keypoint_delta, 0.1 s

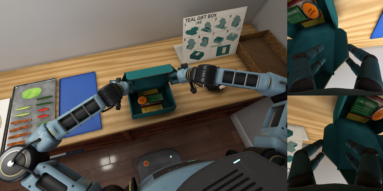R 152 609 399, -32 79 52, -86 -1 -50, 48, tips 19 -32 132, 19 31 131, -19 34 131, -19 -36 131. L -112 610 340, 6 79 61, -100 1 8, 50, tips 18 33 131, 19 -33 131, -19 -32 131, -19 34 131. Base. Camera 1681, -2 91 42, 100 2 0

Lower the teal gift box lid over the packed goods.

R532486509469499497479498468t500500500i500501500m500500500r500503500 L468486496530499509533498478t500500500i500500500m500499500r500500500 B500500500
